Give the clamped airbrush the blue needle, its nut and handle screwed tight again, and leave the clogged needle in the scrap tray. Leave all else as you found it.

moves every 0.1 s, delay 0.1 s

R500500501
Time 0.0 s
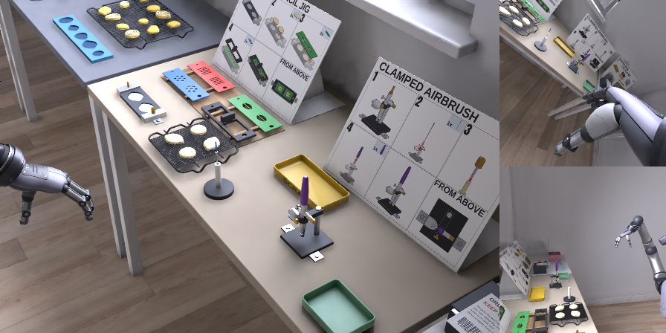C537 R419674449500600500596500528081t513490603i518589604m503590605r489590602e375688400

hold
Ri501500500r500491501
Rm501500500r500464495
Ri502500500m502500500r502446473
Rr502456456
Rr502480460
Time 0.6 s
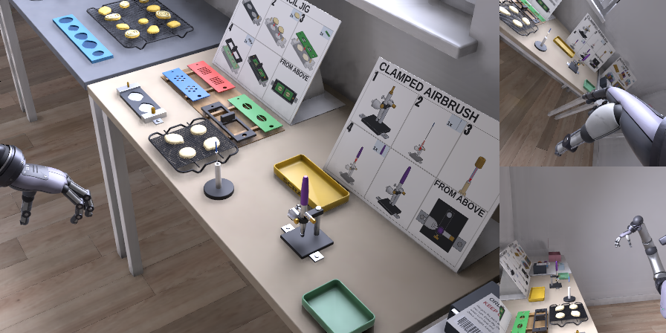C537 R419674449500600500596500528081t513490603i519589604m505590605r490543588e375688400

hold
Rr500500493
Rt500501500i500499500m500499500r500500497
Rt500509501i500488501m500491500
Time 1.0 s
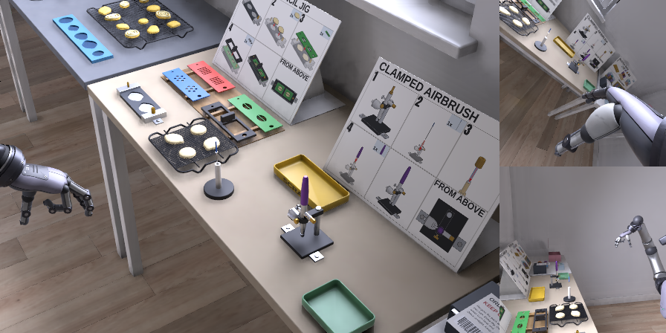C537 R419674449500600500596500528081t513490603i520588604m505589605r491534556e375688400

Rt500511501i500485501m500488500r500500499
Rt500515501i500487500m500488500
Rt500513500i500489500m500488500
Rt500512500i500488500m500488500
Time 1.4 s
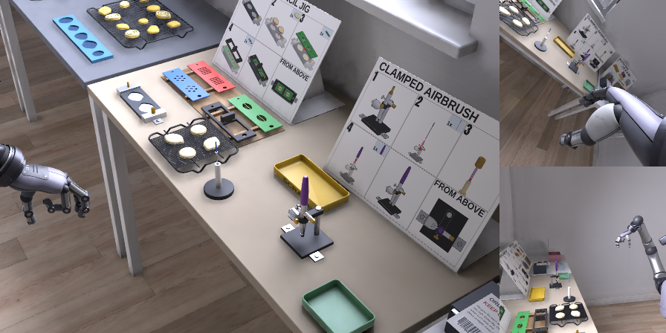C537 R419674449500600500596500528056t513505605i520572605m505575605r491534555e375688400

Rt500513500i500488500m500488500
Rt500512500i500493500m500488500
Rt500505500i500495500m500495500
Rt500503500i500497500m500495500
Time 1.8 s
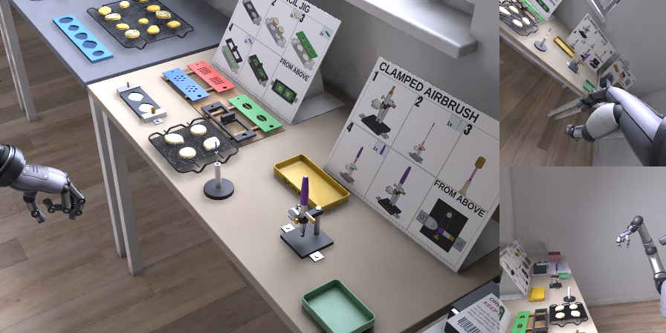C537 R419674449500600500596500528031t513518605i520561605m505561605r491534555e375688400

Rt500502499m500498499
Rt501514497i499493499m500492498r500500498
Rt500505499i500497499m500497499r501500500
Rt501512497i499493498m500494498r500500498
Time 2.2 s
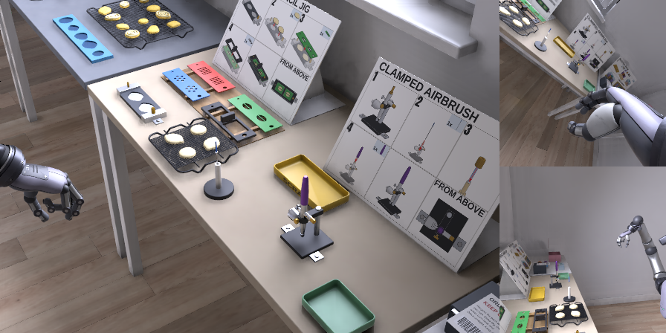C537 R419674449500600500596500528017t513526603i519555605m505556604r492534554e375688400

Rt499494501i501504500m500503501r500500501
Ri501504501
Rt499492502
hold
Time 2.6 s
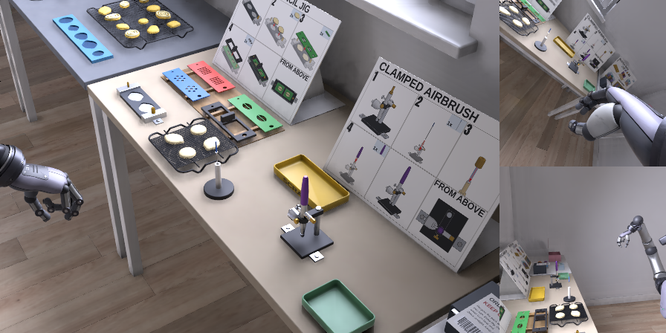C537 R419674449500600500596500528024t512522604i520558605m505558605r492534555e375688400

hold
hold
hold
R499499502
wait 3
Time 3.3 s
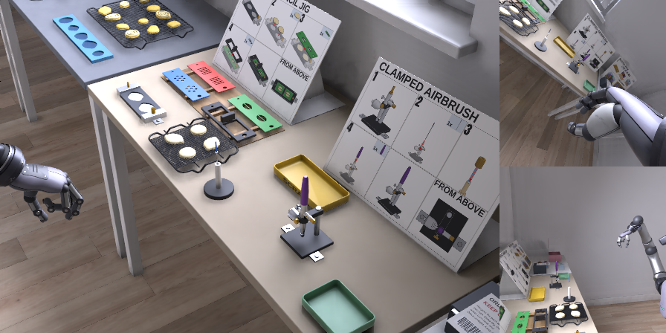C537 R419674449500600500596500528026t512520604i520558605m505559605r492534555e375687400

hold
B502498503
B509492511
B518484521
R504501500 B527476531
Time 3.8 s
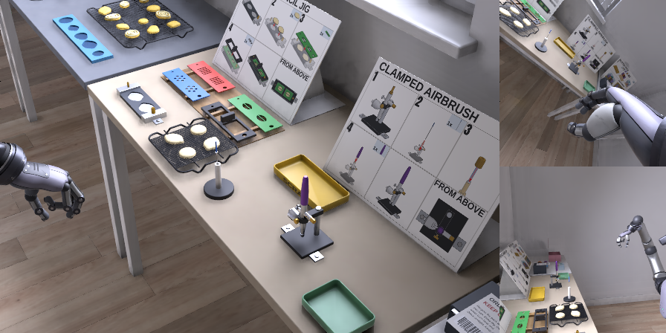C537 R422673450500600500595500530026t512520604i520558605m505559605r492534555e382687400

B534469541
B540464548
B544461553
B547459556
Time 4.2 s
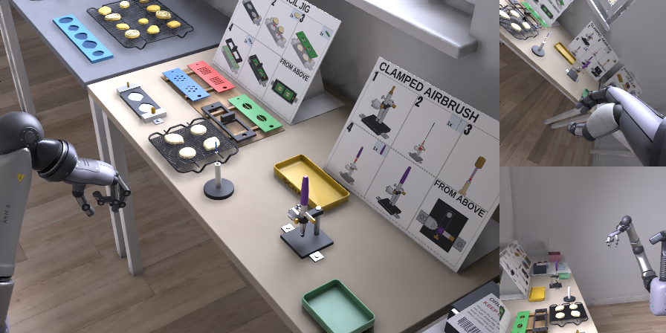C537 R444674454500600500591500542026t512520604i520558605m505559605r492534555e413687399

B549459557
B548459556
B545461553
B540465548
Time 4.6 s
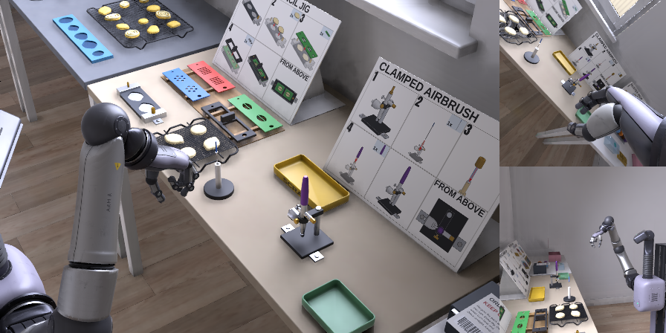C537 R472674465500600500582500557026t512520604i520558605m505559605r492534555e450687405

B534470541
B527476533
B519483523
B510491512
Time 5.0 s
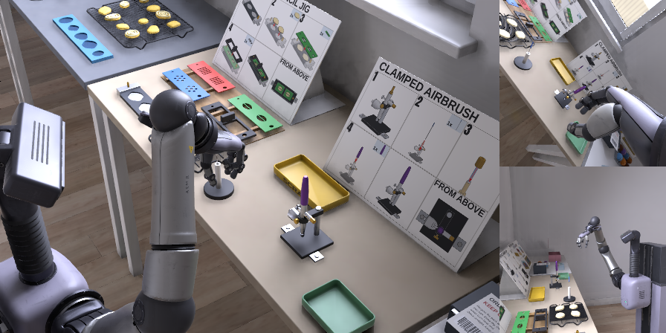C537 R489674475500600500575500567026t512520604i520558605m505559605r492534555e471687412

hold
hold
hold
hold
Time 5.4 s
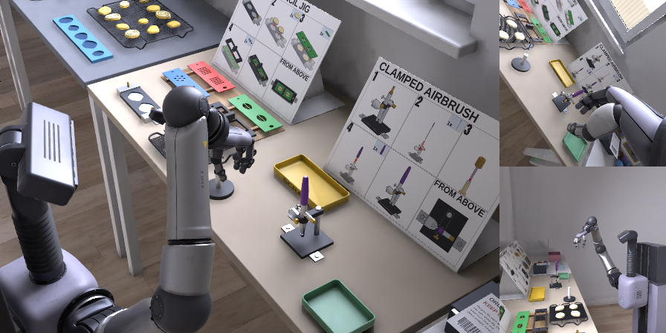C537 R490673476500600500574500567026t512520604i520558605m505559605r492534555e472687412

hold
hold
hold
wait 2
Re502499497
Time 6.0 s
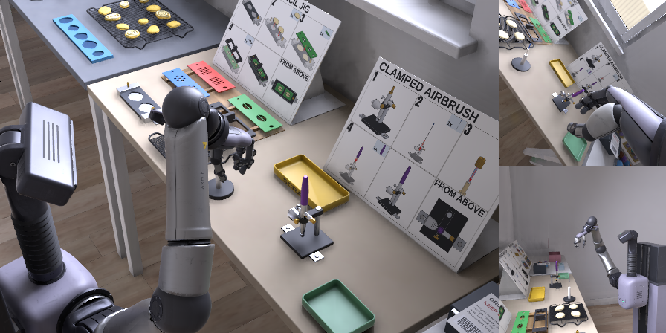C537 R490674476500600500574500567026t512520604i520558605m505559605r492534555e472687412

R499500501
Re504497494
Re504496493
Re505494492
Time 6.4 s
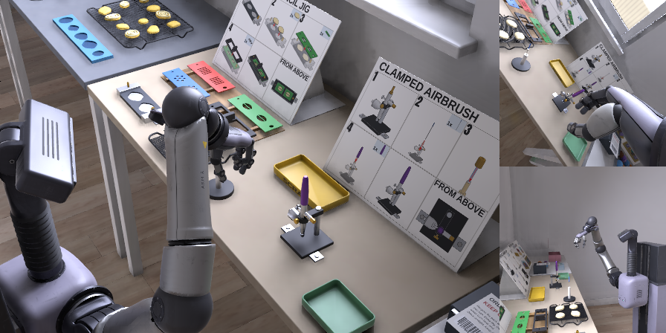C537 R490674476500600500574500567026t512520604i520558605m505559605r492534555e473686411

Re506494491
Re506493491
Re506493491
Re506492490
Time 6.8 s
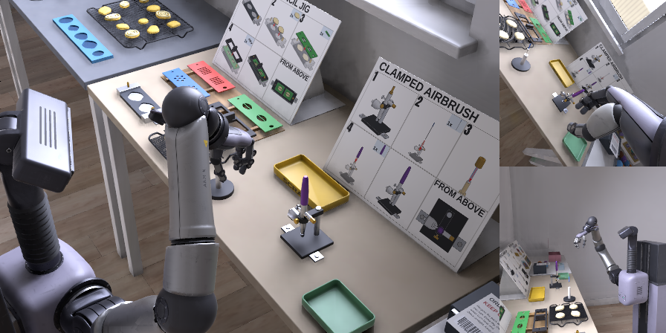C537 R490674476500600500574500567026t512520604i520558605m505559605r492534555e475684408

R500500501e507491490
Re507490489
Re507490489
Re507490489
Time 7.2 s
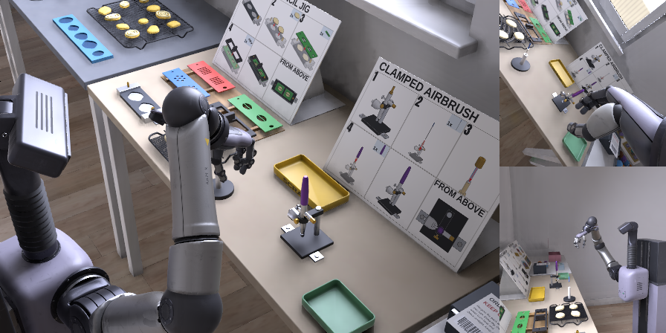C537 R490674476500600500574500567026t512520604i520558605m505559605r492534555e477680405

Re507490490
R499500501e507490490
Re506490491
Re506490491
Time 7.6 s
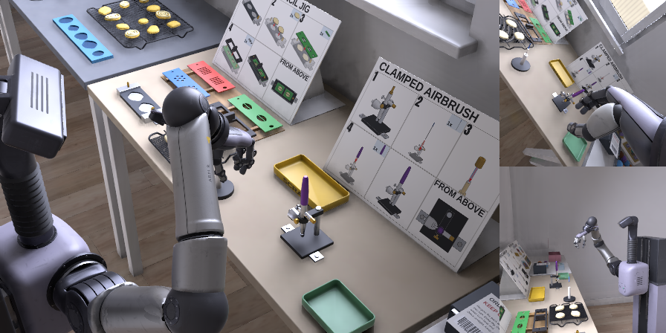C537 R490674476500600500574500567026t512520604i520558605m505559605r492534555e480677401

Re505490492
Re505490492
Re505490492
Re505490492
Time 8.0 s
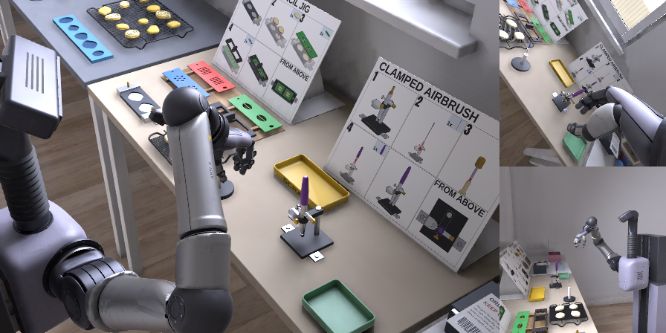C537 R490674476500600500574500567026t512520604i520558605m505559605r492534555e481673399

Re505490493
Re504490493
Re504490494
Re504491494
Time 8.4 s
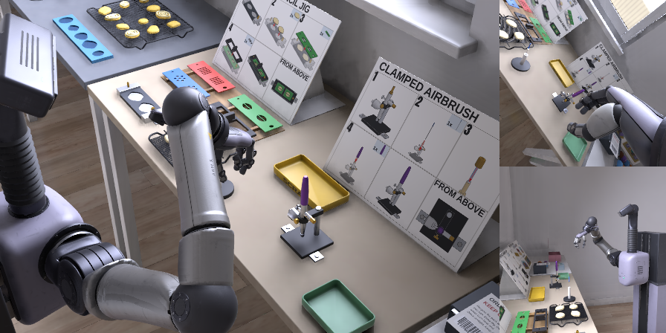C537 R490674476500600500574500567026t512520604i520558605m505559605r492534555e483669396

Re504491494
Re503491494
Re503491494
R499499500e502491495
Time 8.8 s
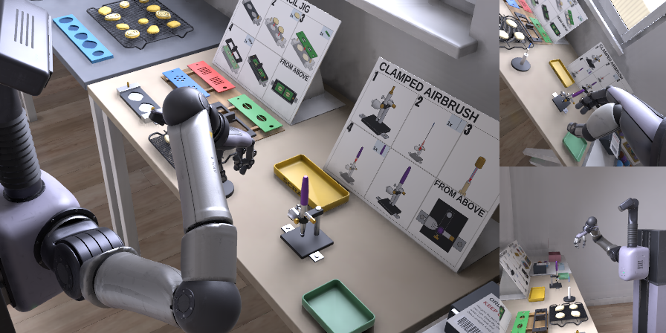C537 R490674476500600500574500567026t512520604i520558605m505559605r492534555e484666395

Re502492496
R499499501e502494497
Re501495498
Re501496498
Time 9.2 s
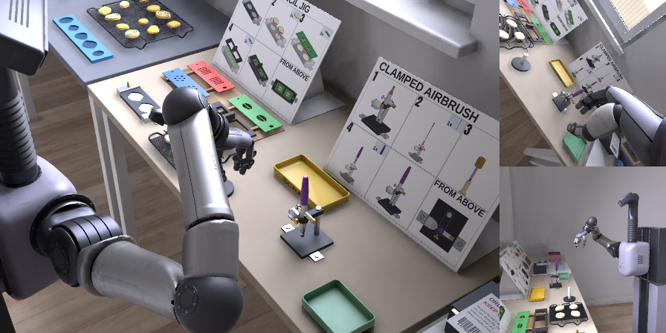C537 R490674476500600500574500567026t512520604i520558605m505559605r492534555e485664393

hold
Re500497498
hold
hold
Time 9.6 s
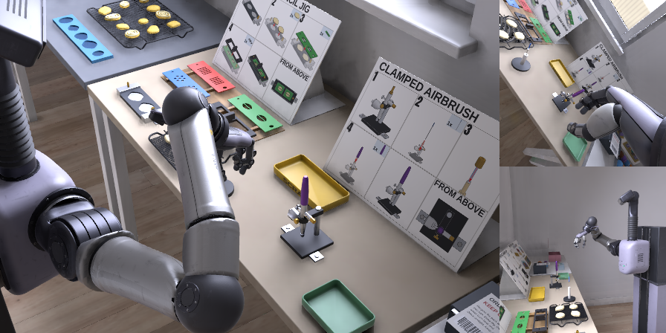C537 R490674476500600500574500567026t512520604i520558605m505559605r492534555e485662393

hold
hold
R508500507500499500500
R518503514500498500500e506498508
R531506523500497500500e510497513
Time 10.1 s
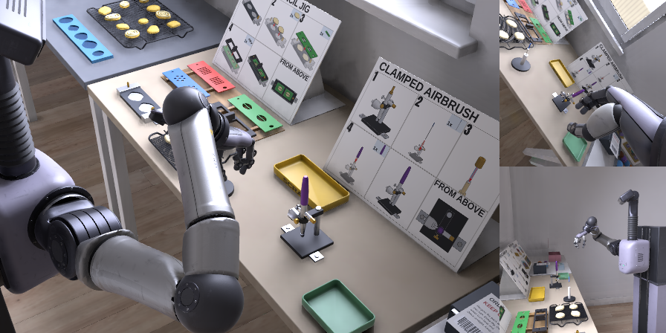C537 R492674477500600500573500568026t512520604i520558605m505559605r492534555e485662394

R541508530500496500500
R547510535500495499500
R549510537500495499500
R550511537500495499500
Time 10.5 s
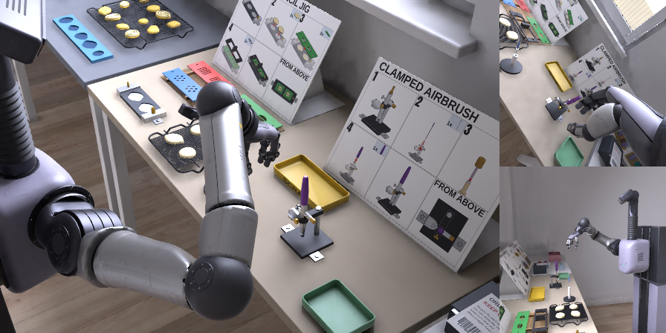C537 R505677487499600500570501571026t512520604i520558605m505559605r492534555e489658401

R549513536500495499500
R543521531501495499500
R534529525501496499500
R521530515
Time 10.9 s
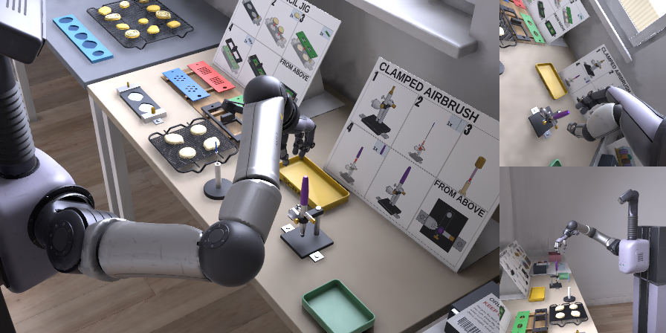C537 R522683499499600500566501576026t512520604i520558605m505559605r492534555e493654410

R510526508
R503516503
hold
hold
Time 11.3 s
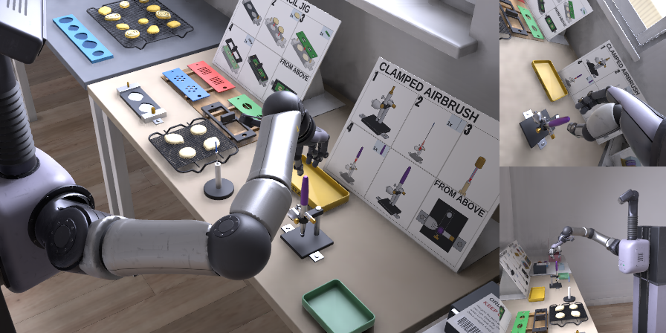C537 R526691502500600500564500576026t512520604i520558605m505559605r492534555e494656411

hold
hold
R499500500500510500500t501503500i500499500
R498502500500522500500t501507499i499497500m500497500r500500499
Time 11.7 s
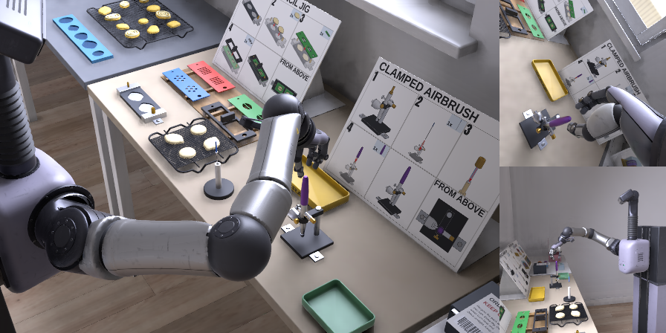C537 R526691502500600500567500575025t512521604i520558605m505559605r492534555e494656411

R498505500500537500500t500502500i500499500m500499500r500500501
R498507501500547500500t500507498i499497499m500497499r500500499e501481525
R499508501500554500500t500497500i501500500m500499500r500500501e502479534
R499508501500556499500i500501500e502479542
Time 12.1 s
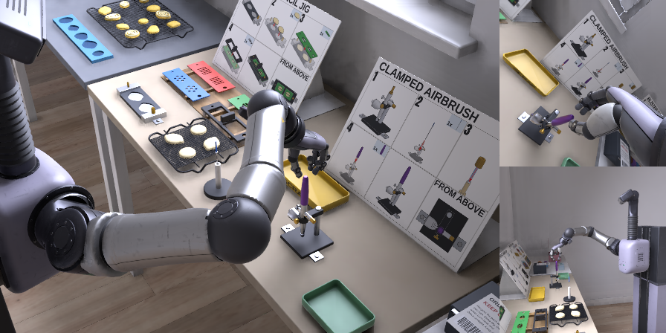C537 R525694501499600500594501534017t513526603i520555605m505556604r492534555e494650418

R500507500500557499500t500496501i500501501e500480547
R499508500500557499500e499483550
R499508501500557499500e499489551
R498508501499557499500e496490552
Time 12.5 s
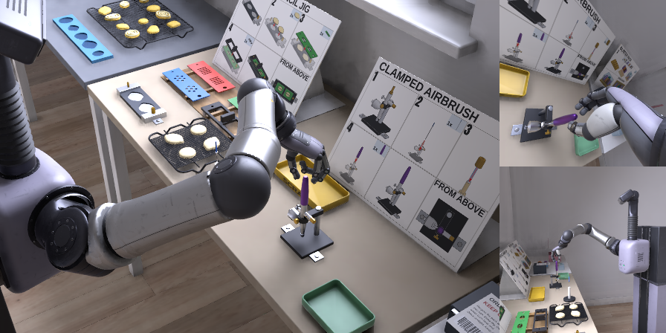C537 R526697501499600500594501467022t513522604i520557606m505556605r492534556e494644434

R498508501499557500500e489486554
R498508501499557500500e482483554
R499507501500557499500e479486554
R499507501500557499500e479492552
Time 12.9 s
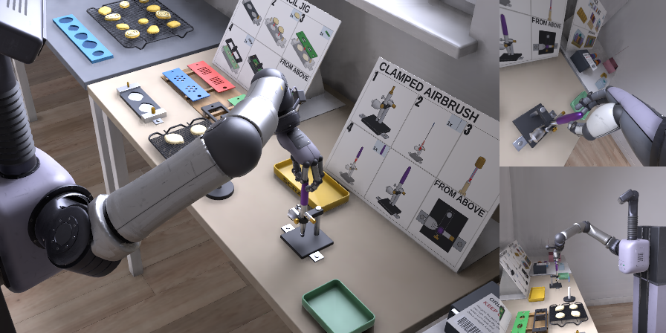C537 R525700501499600499552500415022t513522604i520557606m505556605r492534556e489639452

R499507500500557499500e481500549
R499507501500555499500t500504500i500495499m500496500e485508545
R499505501500547499500t500505500i500494499e489511536
R499503502500536499500i500494500m500496500e493512526
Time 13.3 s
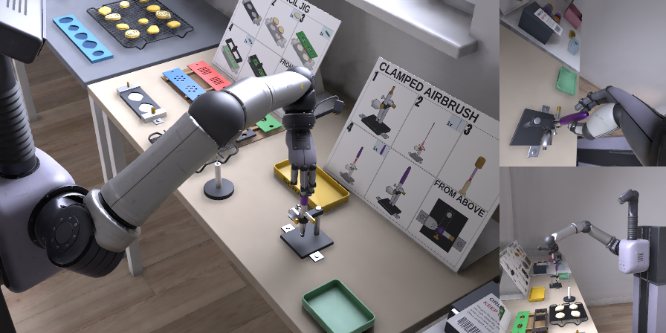C537 R526703501500600500489500401016t513525604i520553605m505554605r492534556e484640468

R499501501500522500500t500504500i500496500m500495500
Rt500504500i500496500e496503509
R498500500t500502500i500495500m500495500
Ri500499499m500499499
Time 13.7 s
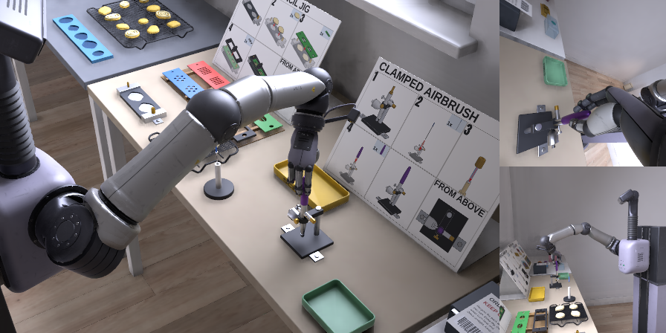C537 R526703502500600500470500404010t513527605i520549606m505550606r492534556e483642472

Rt501508497i499497498m500497498r500500498
Rt501514495i499495497m500495497
Rt501515495i499494498r500500497
Ri499493498
Rm499494497r500500498
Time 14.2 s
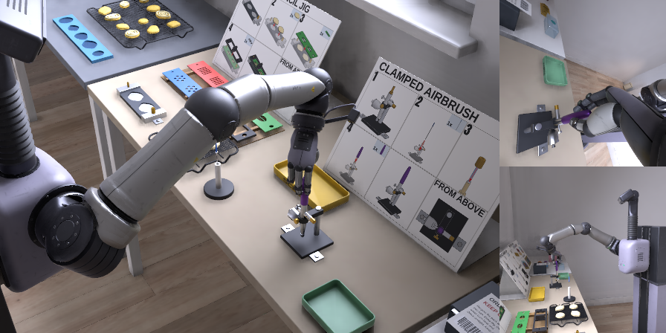C537 R526704502500600500471500404007t513529604i520549605m505549605r492534552e482642472

Rr500500498
Rr500500498
R499499500500499500500
R499499500500492500500m500495498r500500498e493495503
R498499500500483499500
R498499500500472499500
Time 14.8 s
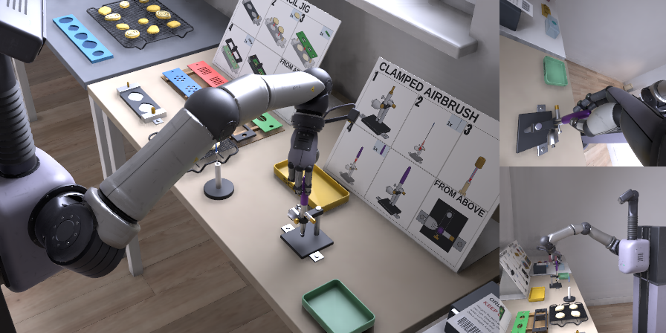C537 R526704502499600500475499403007t513529604i520549605m504548604r492534550e481641473

R499499499500464500500r500501498
R499499500500460500500
R499499500500458500500
R500499500500458500500t496513495i498492497m501497499r500501499
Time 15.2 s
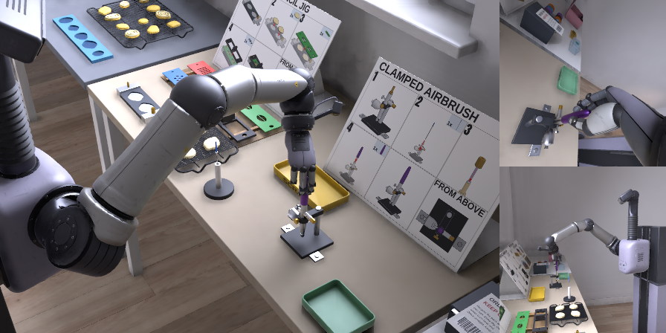C537 R525704502500600500517500401006t516529604i521549605m504547604r492535548e476633470

R500499499500458500500e490478478
R500499500500458500500
R501499500500459500500
R500499501500463500500t496510496i498492497m501500499r500501500e496486474
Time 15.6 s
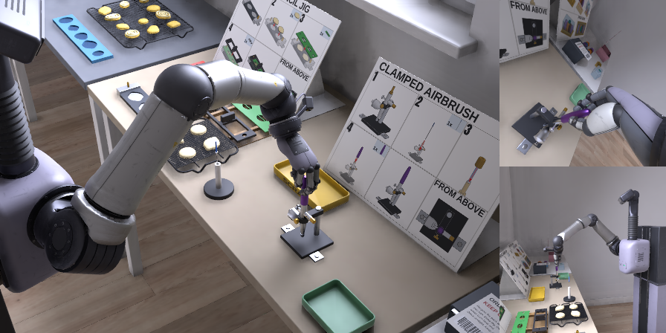C537 R525704502500600499562500422007t514529604i520550605m505547604r492536547e472625463

R500499501500470500500t498512496i498492497m500498499
R499500500500481500500t500513495m500497498
Rt502510497i498493498m500497499
Rt502508497i499494498m500498499
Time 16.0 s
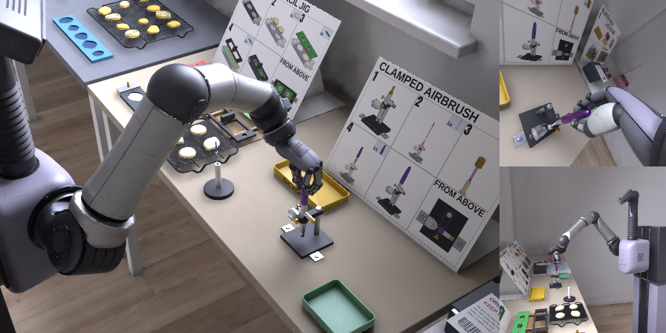C537 R525704502500600499584500446007t510529604i520549605m505549604r492536547e472623457

R499499500t502508498
hold
hold
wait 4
R499499499500485500500
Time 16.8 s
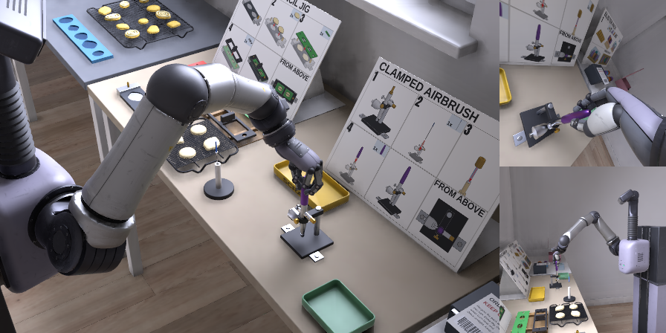C537 R525704502500600499585500447008t511529604i521549605m505549604r492536547e472623457

R499499499500468500500t503508498i498494498m500499500
R499499499501452500500e505493456
R499499499500442500500
R499499500500437501500t501510497i498493498m500498500
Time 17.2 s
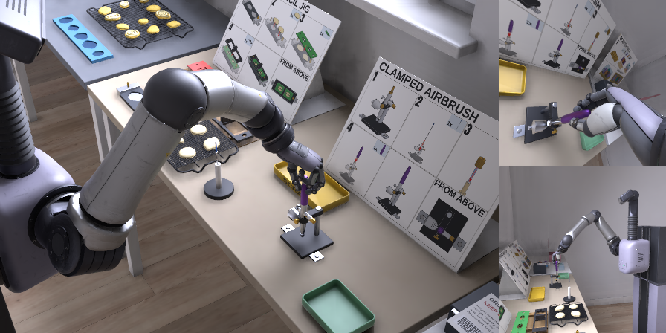C537 R525703501500600500600500491008t513528604i520549605m505548605r492536547e473621445

R498499500500435500500t501511496i498492497e522518434
R498499500500435500500m500498499
R498500501501437500500e537552432
R498500501501439500500t500509497m500496498e542572438
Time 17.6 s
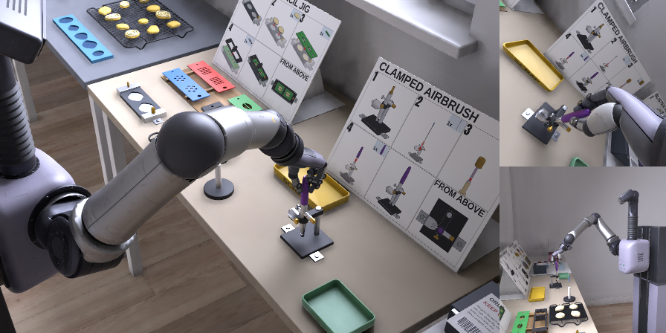C537 R525703501499600499578501563008t513530604i520550605m505550605r492536547e482630423

R499499500501441500500e538576453
R499499499501442500500
R499499499501442500500
R499499499501440500500
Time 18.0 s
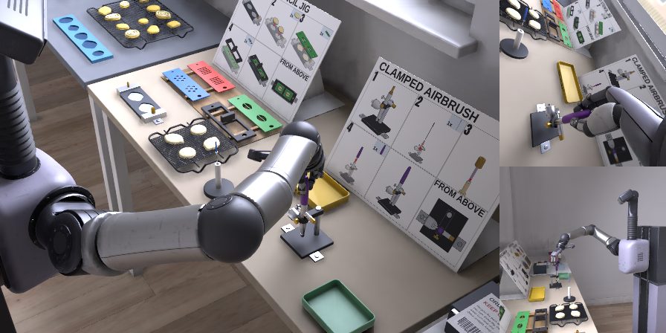C537 R525703501500600499520501598008t512529604i519549605m505550605r492536547e493651412

R499499499501437500500
R499499500501435500500
R499499500501434500500
R498499500501436501500t501506498i499495498m500497499
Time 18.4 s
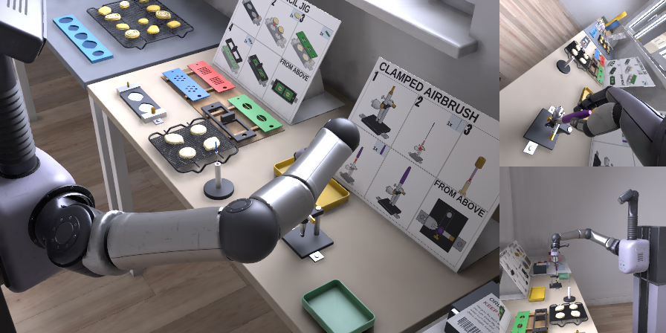C537 R526703501500600499448501585008t512529604i519549605m505550605r492536547e498656423

R498499500501442501500t500501500i500499500m500499500e509509553
R498499500501460501500t500499500i500501500m500501500
R498499500500493500500t500498500i500503500m500503500
R498499499499527499500t500498500m500503500
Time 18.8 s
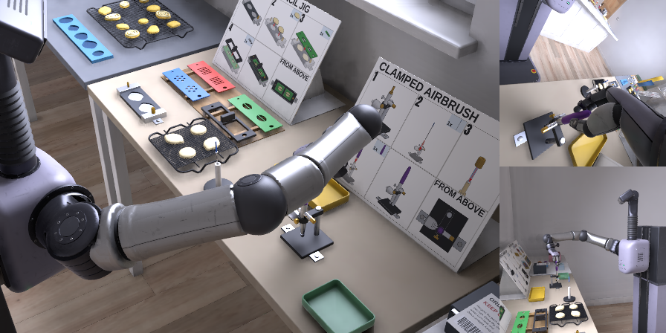C537 R526704501499600500414499550011t512527604i519551605m504551605r492536547e500658436

R499499499499551499500
R498499499500563499500
R498499500501568500500i500501500m500501500e485495445
R498498501502568500500
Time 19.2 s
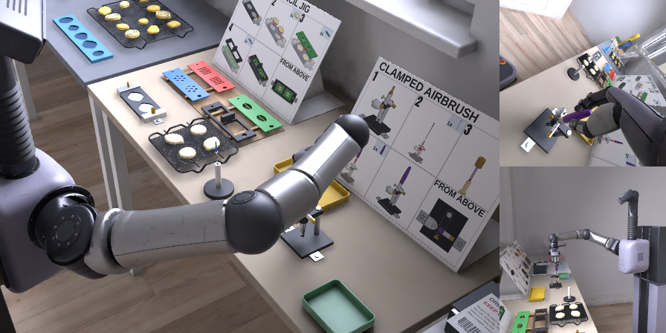C537 R526704501501600498463502593015t512526604i519553605m504553605r492536547e497656419

R498498502502565500500
R497498502502561500500e479468485
R497499503501558500500e471443507
R498498501501558499500r500499503
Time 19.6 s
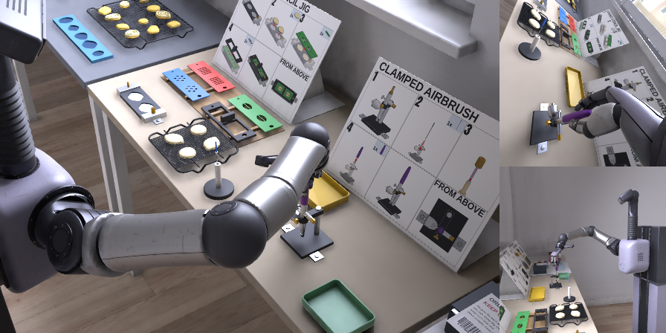C537 R525704502500600499536501593015t512526604i519554605m504554605r492536547e490646413

R499498499501559499500t500499500r500498505
R500498498501560499500m501500500r500498506
R500498499501562500500r500499505
R501499500501565499500
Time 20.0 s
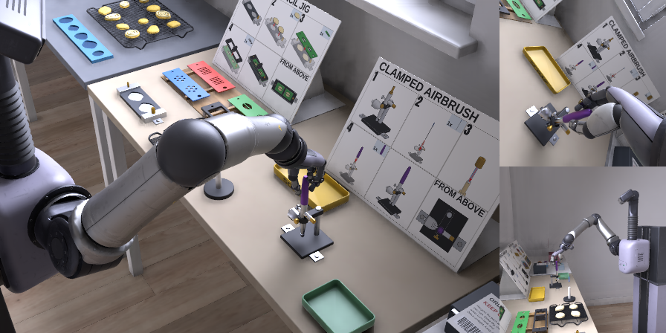C537 R525703501499600499588501548016t512525604i519554605m505554605r492534553e475622432

R500499501500568499500e471484571
R500499501500569499500
R499499502500570499500e491509560
R498500502500570499500
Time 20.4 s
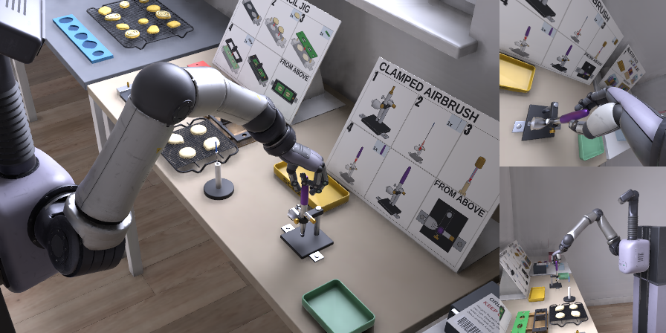C537 R526703501500600500595500469016t512525604i519554605m505554605r492534555e467619455

R497500502500569499500e506525550
R498500502500569500500
R498500501500569500500
R498500501500569500500e523539530
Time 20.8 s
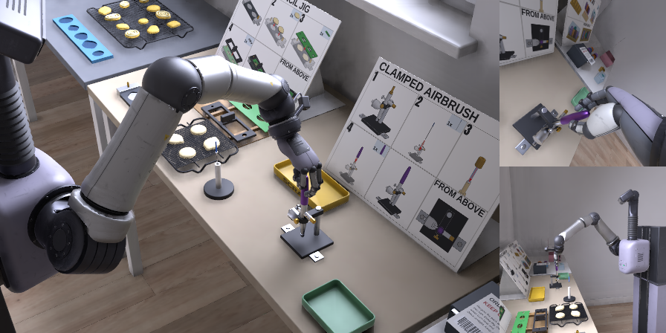C537 R526703501500600500540500409017t512525604i519554605m505554605r492534555e470629471

R498500501499564500500t500505500i500495500m500495500r500500501
R499500500499551501500
R499499500500535501500i500495500m500495500
R499499499500519500500t501499500i500495500m500494500
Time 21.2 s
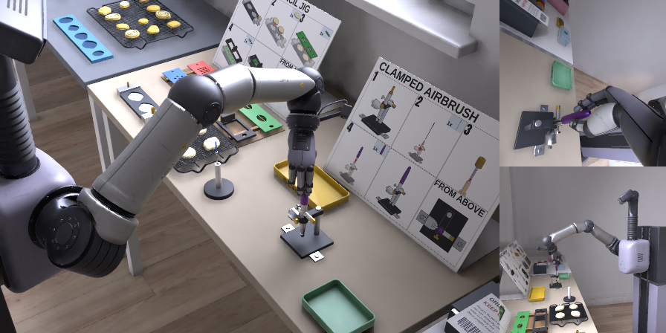C537 R526703502500600500477500403010t512527605i520550606m505550606r492534555e477640476

Rt501504499i500498499m500498499
Rt502509497i499497498m500497497r500500498
Rt502515495i499496498m499496497
Rr500500497
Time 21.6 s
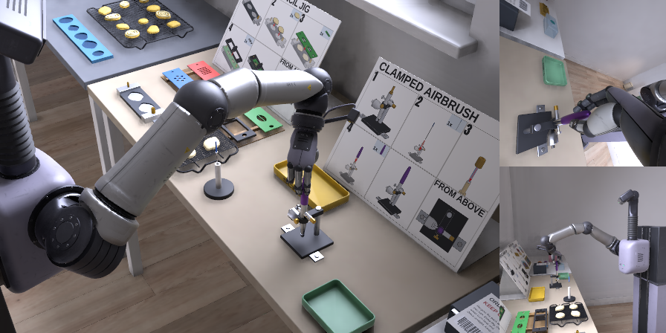C537 R526704502500600500470500405008t512528604i520549605m505549605r492534554e478641477

R499499500500499500500t502512496
R498499500500488500500i499495498r500500498
R498499499500473500500r500500498
R498498499500456500500r500500498e483472490
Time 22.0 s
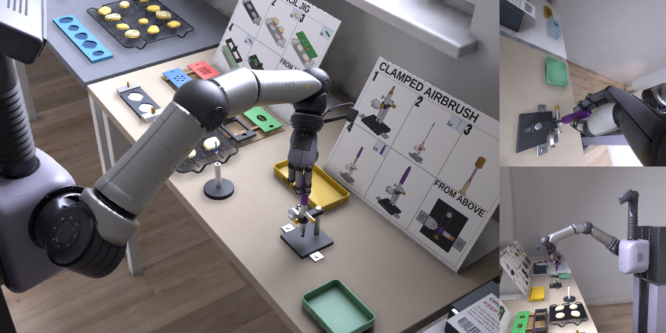C537 R526704502500600500482500402008t512529604i520549605m505548605r492534552e476639476

R499498499500444500500
R499498499500436500500r500500498
R499498499500433500500e480464468
R498498499500432500500
